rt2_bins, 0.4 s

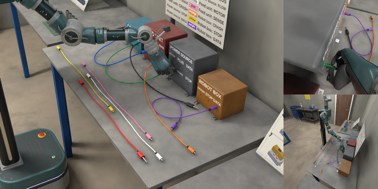R 651 -472 48, 44 24 -87, -2 -96 -28, 2, tips 16 38 105, 18 66 107, 7 45 63, -10 43 56, -22 41 51. Base. Camera -226 -1771 989, 41 72 -57, 87 -49 0

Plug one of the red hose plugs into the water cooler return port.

0 70 146 146 119 127 179 221 128 119 129 127 130 128 128 127 136 128 126 132 129 126 132 128 128 128
